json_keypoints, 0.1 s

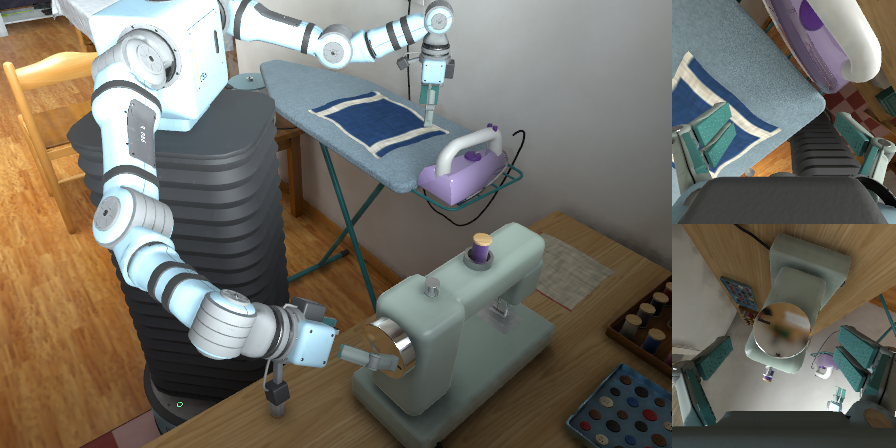R 470 -513 237, 64 47 -61, -75 58 -33, 120. L 552 212 262, 0 0 -100, 0 -100 0, 120. Camera 509 -993 819, -12 79 -60, 99 15 0
{"right": {"points": [393.4, -568.5, 311.0, 521.9, -552.9, 260.7, 417.6, -472.2, 213.8]}, "left": {"points": [552.1, 212.1, 381.6, 552.1, 142.0, 261.6, 552.1, 282.0, 261.5]}}

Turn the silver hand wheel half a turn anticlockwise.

{"right": {"points": [395.3, -570.8, 307.8, 523.4, -561.0, 255.0, 423.2, -472.2, 213.9]}, "left": {"points": [551.8, 212.3, 381.7, 551.8, 142.2, 261.7, 551.8, 282.2, 261.7]}}
